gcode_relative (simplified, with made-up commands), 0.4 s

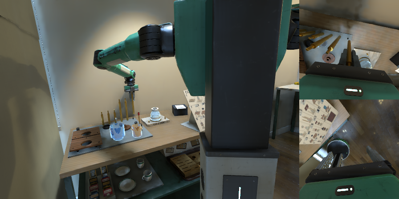R 479 -368 472, 0 0 -100, 0 -100 0, 110. L 651 527 184, 0 0 -100, 52 -86 -1, 15. Base. Camera -578 164 461, 96 17 -22, 16 -98 -7

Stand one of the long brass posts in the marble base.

T2 G91 G1 X3.6 Y-66.8 Z31.4 A0.0 B0.0 C0.0 S0.0
